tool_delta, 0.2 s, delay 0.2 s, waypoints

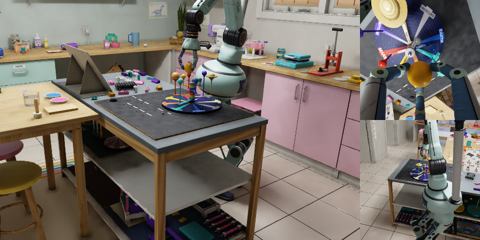R 58 348 1794, -6 99 -9, -55 -10 -83, 45, tips 0 -31 146, 26 15 146, -26 16 146. Base. Camera 1331, 1 34 94, 100 -2 0

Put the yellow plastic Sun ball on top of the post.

R504468514500499499485t500527489i468481481m532481481 B501500500
